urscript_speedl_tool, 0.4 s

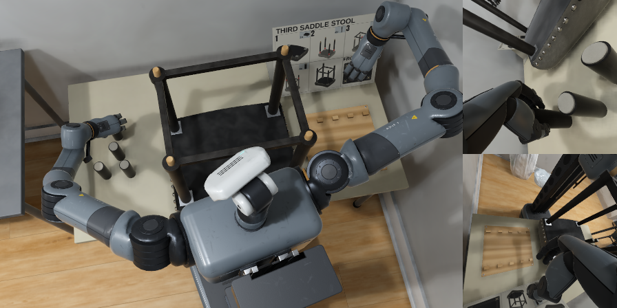R 416 1178 729, 13 93 34, -54 36 -77, 53, tips 17 12 123, 27 81 124, 6 81 124, -16 82 121. L -440 1445 628, -17 91 38, -92 0 -39, 30, tips 17 -25 123, 26 -69 125, 6 -73 125, -14 -65 121. Base. Camera 1550, 0 94 34, 100 0 0

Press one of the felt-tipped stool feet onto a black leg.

speedl(in_tool([0.000, 0.000, 0.000, 0.00, 0.00, 0.00]), a=5) # right
rq_move(115) # right
set_thumb([0.000, 0.000, 0.000]) # right
set_index([0.000, 0.000, 0.000]) # right
set_middle([0.000, 0.000, 0.000]) # right
set_ring([0.000, 0.000, 0.000]) # right
speedl(in_tool([-0.014, 0.001, -0.030, 0.00, 0.00, 0.00]), a=5) # left
rq_move(218) # left
set_thumb([0.003, -0.016, -0.007]) # left
set_index([0.000, 0.010, -0.004]) # left
set_middle([0.000, 0.004, -0.002]) # left
set_ring([0.000, 0.000, 0.000]) # left
set_base([0.000, 0.000, 0.000])
